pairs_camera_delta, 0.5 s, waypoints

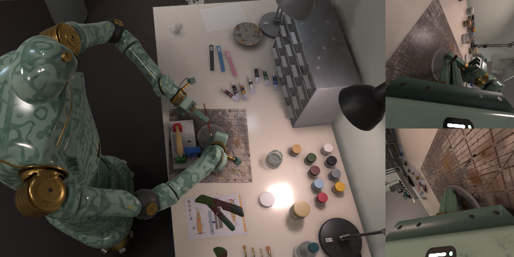R 116 33 1473, 21 -34 92, -23 90 38, 0. L 49 -37 1456, 77 60 22, 16 15 -98, 4. Base. Camera 1354, 3 -44 -90

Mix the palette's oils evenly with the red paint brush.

R: position x=-1 y=+3 z=+5 rotation rx=-0.6 ry=-0.3 rz=+0.1 | L: position x=+0 y=-5 z=+3 rotation rx=+0.1 ry=-0.1 rz=+0.0 grip=-4 | base forward=+0 left=+0 turn_left=+0.0
